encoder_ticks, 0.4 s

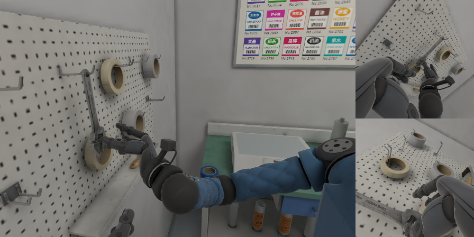R joints 62 7 -52 104 -47 -103 150, 593 -127 556, 98 4 21, 5 -100 -5, 23, tips 17 29 124, 28 100 125, 6 36 73, -18 103 121. L joints 41 41 -9 133 86 -57 83, 389 104 542, -18 -98 -12, -98 18 -3, 96, tips 17 13 122, 29 -106 123, 6 -107 125, -18 -107 121. Torso joints 490. Camera 334 275 762, 22 -92 -33, -97 -23 -1
2753,2130,1456,3231,1518,873,3751,23,17,29,124,28,100,125,6,36,73,-18,103,121,2509,2518,1948,3565,3028,1397,2995,96,17,13,122,29,-106,123,6,-107,125,-18,-107,121,490

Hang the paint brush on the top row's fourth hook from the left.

2712,2121,1463,3325,1464,834,3683,23,17,29,124,29,105,124,6,35,73,-18,104,122,2507,2518,1948,3565,3028,1398,2993,96,17,13,122,29,-106,124,6,-107,125,-18,-107,121,491
